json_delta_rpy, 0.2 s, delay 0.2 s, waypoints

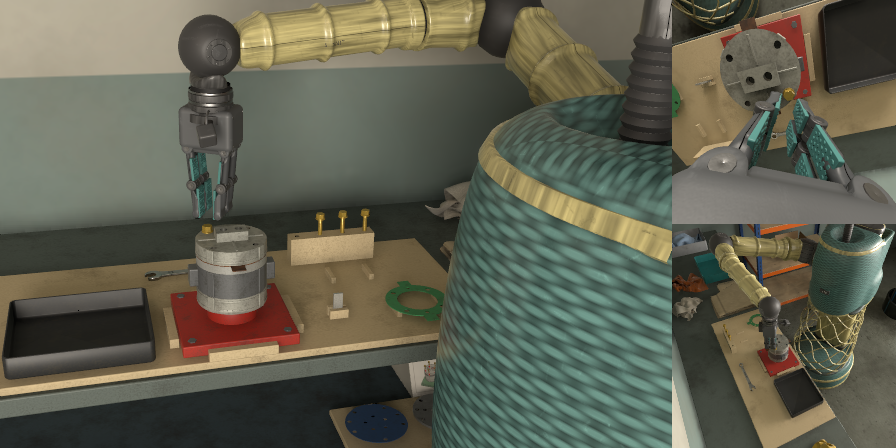R 692 -9 196, 1 0 -100, 84 54 1, 19. Base. Camera -247 658 642, 66 -65 -38, -69 -72 3

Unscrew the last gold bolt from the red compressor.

{"arm": {"position": {"x": 0.5, "y": 0.7, "z": -16.5}}, "base": {"forward": 0.3, "left": 0.0, "turn_left": 0.0}}
